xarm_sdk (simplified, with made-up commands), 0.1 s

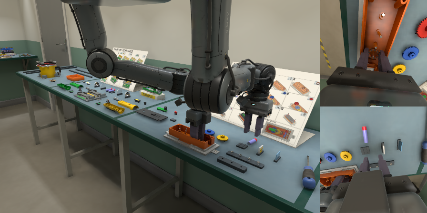R 415 -221 882, 0 0 -100, 0 -100 0, 30. L 312 -55 827, 0 0 -100, 100 -1 0, 31. Base. Camera -362 -514 1245, 67 66 -34, 70 -71 0
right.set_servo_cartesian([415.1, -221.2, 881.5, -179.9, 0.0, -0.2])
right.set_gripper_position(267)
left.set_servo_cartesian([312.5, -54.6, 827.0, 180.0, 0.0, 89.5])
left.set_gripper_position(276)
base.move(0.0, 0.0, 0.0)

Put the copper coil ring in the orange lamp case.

left.set_servo_cartesian([312.0, -54.7, 826.0, 180.0, 0.0, 89.9])
left.set_gripper_position(412)
